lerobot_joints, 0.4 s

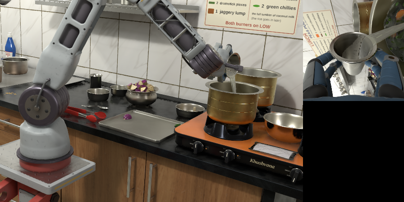R joints 62 19 114 96 71 53, 772 -380 301, 97 17 -15, -16 7 -98, 61, tips 18 -38 146, 18 39 146, -18 36 146, -18 -36 146. Torso joints 336. Camera -476 -845 509, 83 49 -27, 53 -85 6
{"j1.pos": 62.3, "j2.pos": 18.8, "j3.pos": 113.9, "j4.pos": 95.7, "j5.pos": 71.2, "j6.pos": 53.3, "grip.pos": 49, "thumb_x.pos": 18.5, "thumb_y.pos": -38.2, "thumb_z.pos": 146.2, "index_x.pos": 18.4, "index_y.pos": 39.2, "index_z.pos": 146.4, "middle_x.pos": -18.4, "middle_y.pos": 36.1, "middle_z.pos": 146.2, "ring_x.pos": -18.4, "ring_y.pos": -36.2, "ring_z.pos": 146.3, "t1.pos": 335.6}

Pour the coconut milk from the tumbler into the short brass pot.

{"j1.pos": 63.9, "j2.pos": 22.5, "j3.pos": 111.9, "j4.pos": 98.1, "j5.pos": 77.3, "j6.pos": 65.1, "grip.pos": 37, "thumb_x.pos": 18.4, "thumb_y.pos": -17.6, "thumb_z.pos": 141.4, "index_x.pos": 18.4, "index_y.pos": 10.1, "index_z.pos": 139.4, "middle_x.pos": -18.4, "middle_y.pos": 6.0, "middle_z.pos": 138.2, "ring_x.pos": -18.4, "ring_y.pos": -6.5, "ring_z.pos": 138.3, "t1.pos": 335.6}
